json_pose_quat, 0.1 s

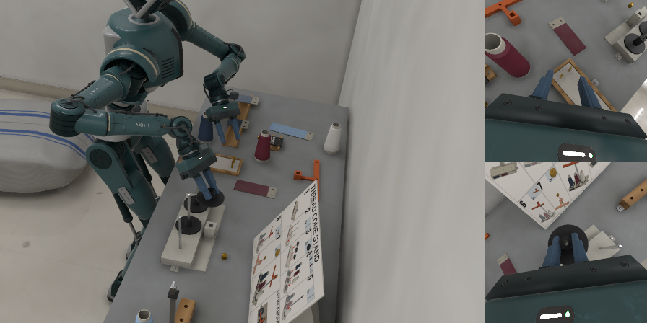R 376 -476 195, 55 -30 -78, -48 -88 0, 22. L 360 -57 100, 44 -54 -72, -77 -63 0, 48. Base. Camera 582 -1741 1283, -8 79 -60, 98 17 9
{"right": {"position": [0.376, -0.476, 0.195], "rotation": [0.080, 0.914, -0.232, 0.324], "gripper": 0.022}, "left": {"position": [0.360, -0.057, 0.100], "rotation": [0.161, 0.837, -0.397, 0.339], "gripper": 0.048}, "base": [0.000, 0.000, 0.000]}

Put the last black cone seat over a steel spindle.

{"right": {"position": [0.341, -0.516, 0.208], "rotation": [0.088, 0.907, -0.256, 0.321], "gripper": 0.000}, "left": {"position": [0.360, -0.057, 0.099]}}
